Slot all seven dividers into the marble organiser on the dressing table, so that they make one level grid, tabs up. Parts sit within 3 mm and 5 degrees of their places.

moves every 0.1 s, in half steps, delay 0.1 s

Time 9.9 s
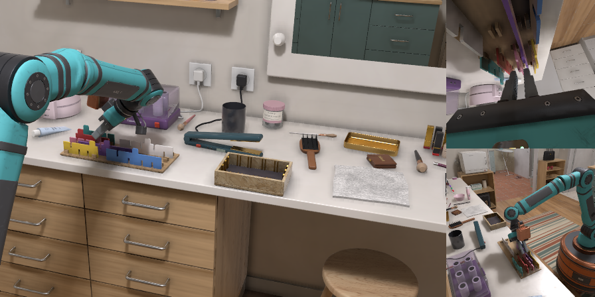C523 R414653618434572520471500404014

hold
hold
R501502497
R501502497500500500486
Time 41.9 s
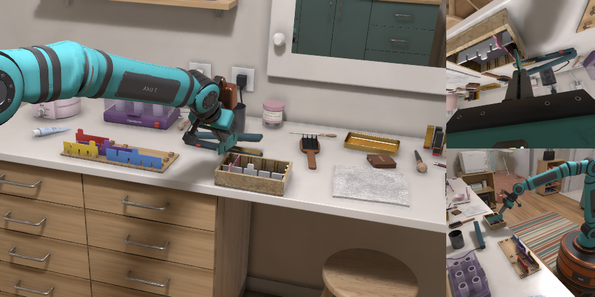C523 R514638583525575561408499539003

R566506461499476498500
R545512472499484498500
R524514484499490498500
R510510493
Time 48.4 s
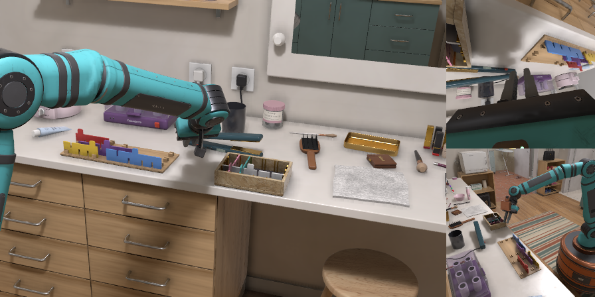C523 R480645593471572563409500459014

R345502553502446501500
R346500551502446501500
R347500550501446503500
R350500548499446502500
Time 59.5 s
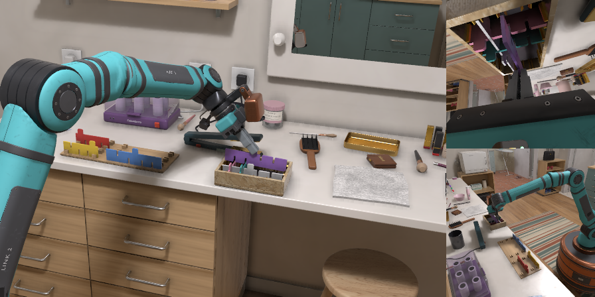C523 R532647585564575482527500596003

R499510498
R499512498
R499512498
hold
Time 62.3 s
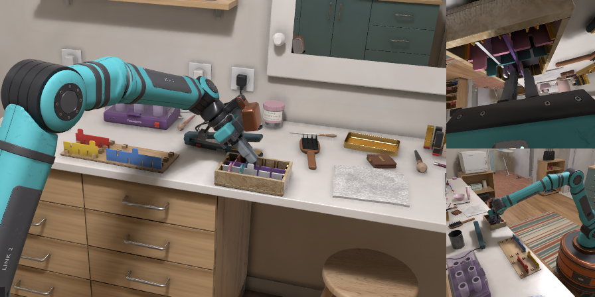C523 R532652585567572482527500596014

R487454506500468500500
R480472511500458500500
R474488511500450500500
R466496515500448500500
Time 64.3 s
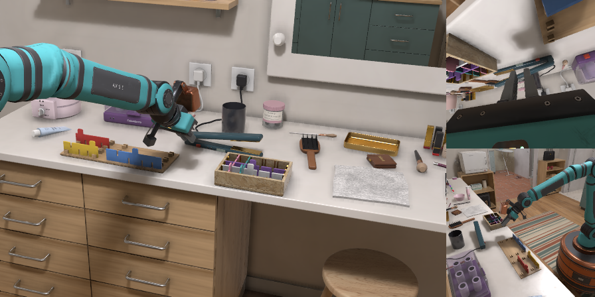C523 R482645600531572562410500545014

R409500519500446500500
R406500519501446502500
R406500516501446502500
R405500518500446502500
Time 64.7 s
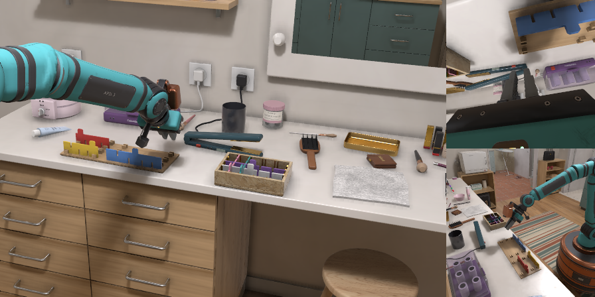C523 R470645603515572568402501521014

R405500515500446502500
R405500516500444502500
R406500515500444502500
R405500514500444502500
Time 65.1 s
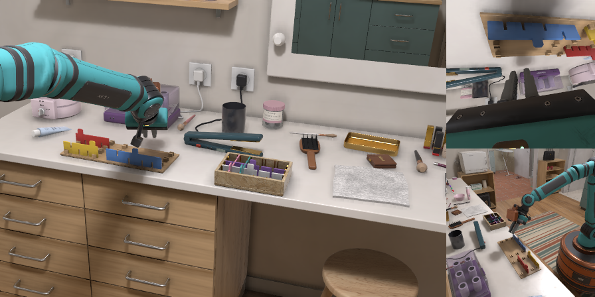C523 R453645606492572569401501488014

R406500513500446502500
R406500512500446502500
R406500512499446502500
R409500511499446502500
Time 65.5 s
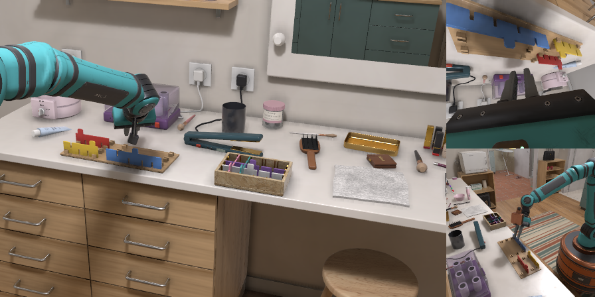C523 R440645608475572565407501463014

R414500508499446502500
R419500507499446502500
R424502505499446502500
R433500503499446502500
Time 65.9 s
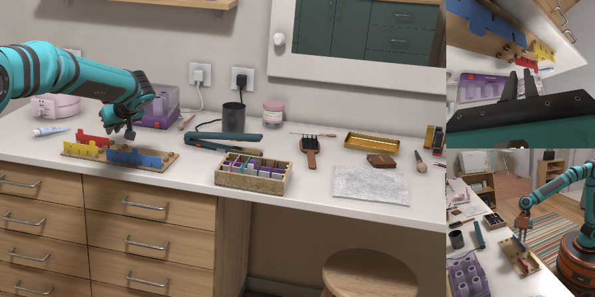C523 R425645610456572553424501435014

R440500499499446502500
R448500499499446501500
R455500497500446503500
R465500497500446503500
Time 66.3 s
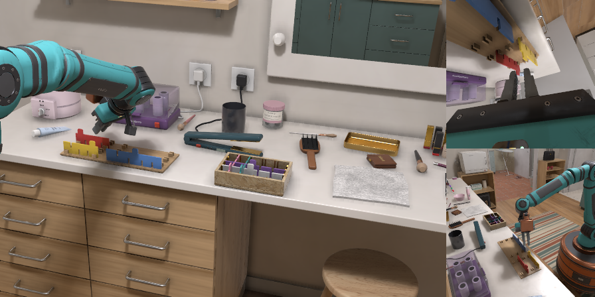C523 R416645610442572538446500416014

R472502494499450503500
R481504494500460500500
R487506495500472500500
R492508497500484500500
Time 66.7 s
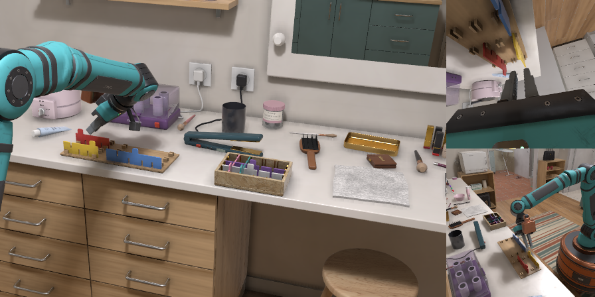C523 R413645610435572524466500406014

R497508497
hold
hold
R499502498
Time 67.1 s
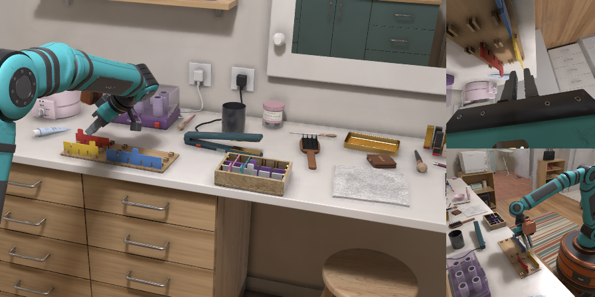C523 R412646610434572520471500404014

hold
hold
R499506498
R499512498
R499524498
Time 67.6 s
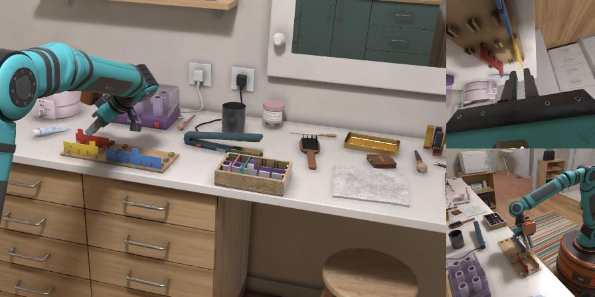C523 R412647610434572520470500404014

R501532497
R501536497
R501536497
R499532498
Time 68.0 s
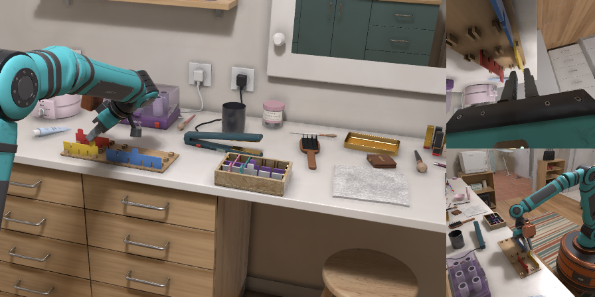C523 R412652610434572520470500404014

R499526498
R499518498
hold
hold
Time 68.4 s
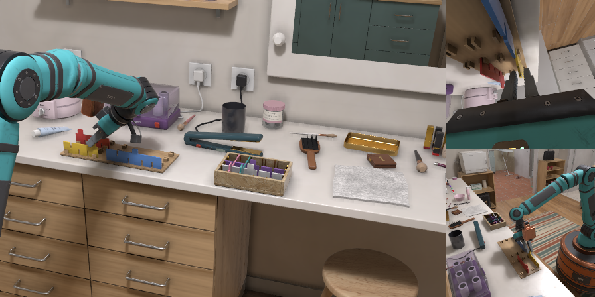C523 R412655610434572520470500404014

R501502497
R501502497500500500486
hold
R499500498
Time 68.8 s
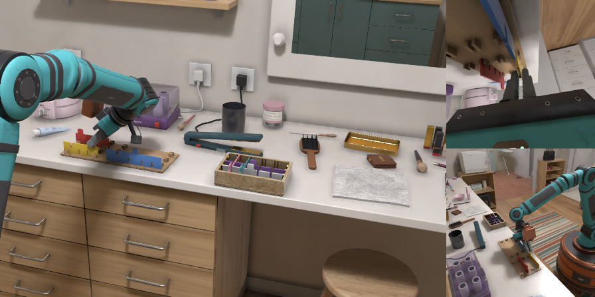C523 R412656610434572520470500404003

hold
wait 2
R499490498
R499476498
R499448498
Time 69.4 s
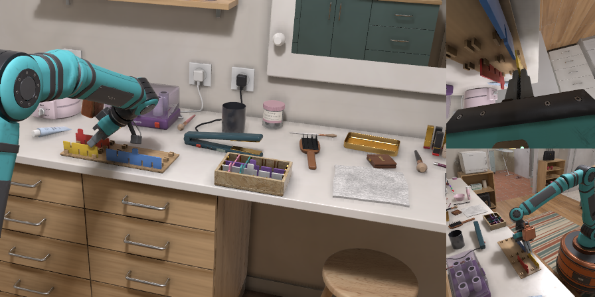C523 R412655610434572520470500404003

R501428497
R509416495500504500500
R519418494500508500500
R541436489500520500500
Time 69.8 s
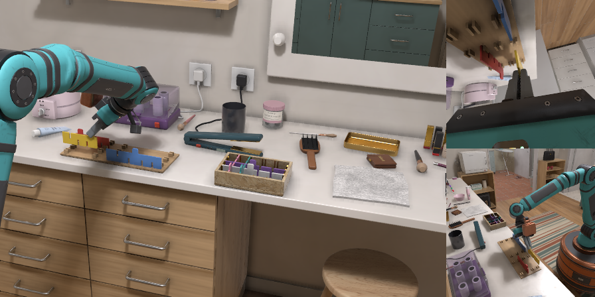C523 R412646610434572520470500405003

R564460483500532500500
R597480474500542500500
R620492467501548497500
R639498461501552497500
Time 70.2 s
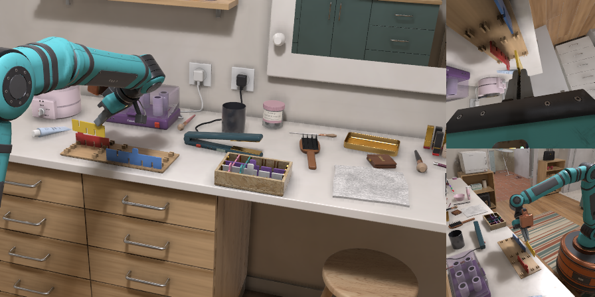C523 R423638607438572531454499411003

R648500456500554496500
R652500455498554497500
R654502455498554497500
R654502456499552499500
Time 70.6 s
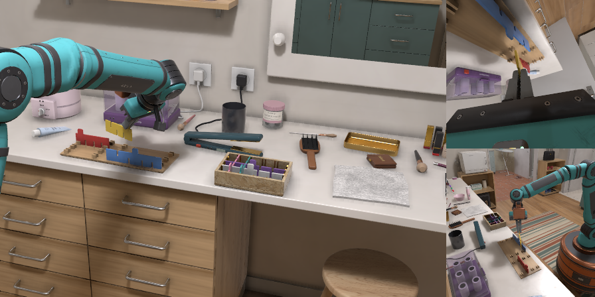C523 R446638601450573547431500428003

R655502455500554497500
R655502455500554497500
R656502452498554496500
R656500453498554496500
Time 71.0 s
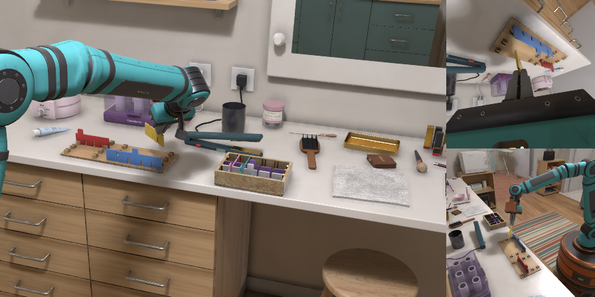C523 R468638595464573558415499448003

R657500453496554498500
R655500453498554499500
R656502452499554497500
R656502450499554498500
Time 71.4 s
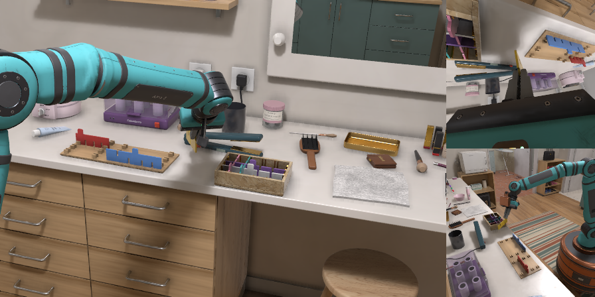C523 R492638588482574564403499474003

R654502450496554497500
R644502454496554498500
R630504459498552498500
R605506466498544498500
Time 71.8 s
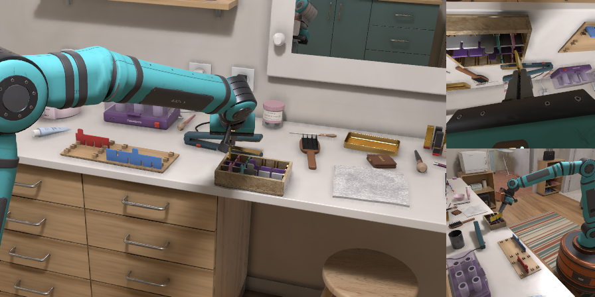C523 R520638579504575565400499507003

R578512474498536498500
R548514484498524498500
R525512491
hold
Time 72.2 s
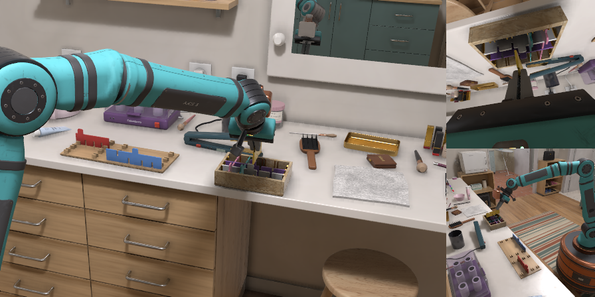C523 R532640575517576563403500526003

hold
R498502501
hold
hold
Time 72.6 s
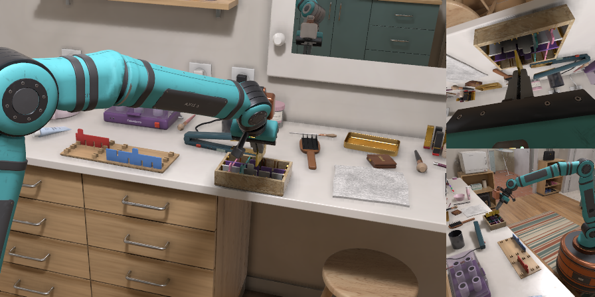C523 R533640575518576562404500527003

hold
hold
R496500499
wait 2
R498504499
R498510499
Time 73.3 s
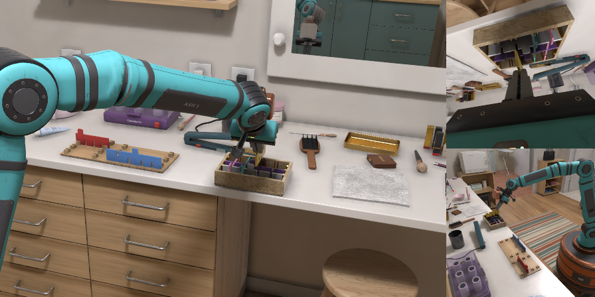C523 R533640575518576562404500527003

R497518497
R497522497502500501500
R497522497
R498520499
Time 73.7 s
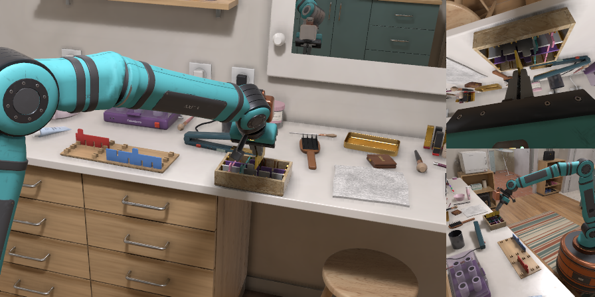C523 R533643575517576563404500527003

R498518499500500500500
R498514499
R498510501
R499506502
